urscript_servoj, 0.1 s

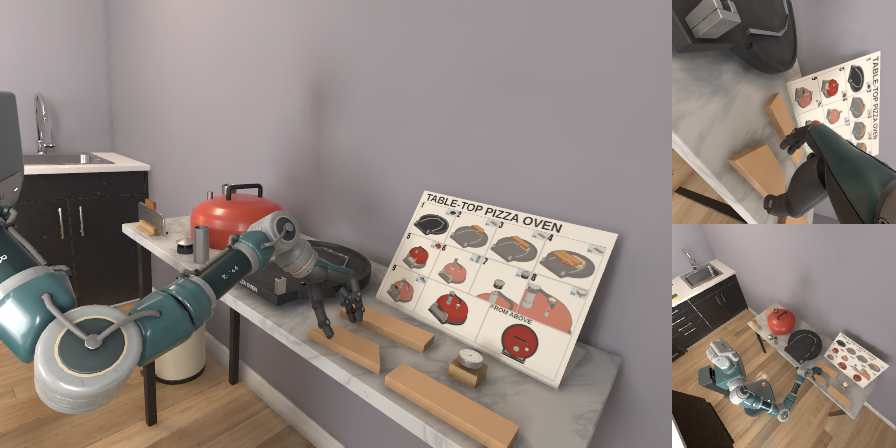R joints 42 34 -41 95 18 -72 -1, 656 -202 907, 26 -48 -84, 88 48 0, 68, tips 15 5 124, 23 88 126, 6 88 125, -10 40 67, -21 39 60. Torso joints 707. Base. Camera 342 -794 1284, 41 87 -26, 91 -40 9
servoj([0.7303, 0.5995, -0.7189, 1.6615, 0.3122, -1.2556, -0.0215])
rq_move(75)
set_thumb([0.015, 0.005, 0.124])
set_index([0.023, 0.088, 0.126])
set_middle([0.006, 0.088, 0.125])
set_ring([-0.010, 0.040, 0.067])
set_little([-0.021, 0.039, 0.060])
set_torso([0.707])
set_base([0.000, 0.000, 0.0000])

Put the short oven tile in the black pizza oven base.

servoj([0.7109, 0.6039, -0.7186, 1.6168, 0.3071, -1.1942, -0.0310])
rq_move(74)
set_ring([-0.010, 0.040, 0.066])
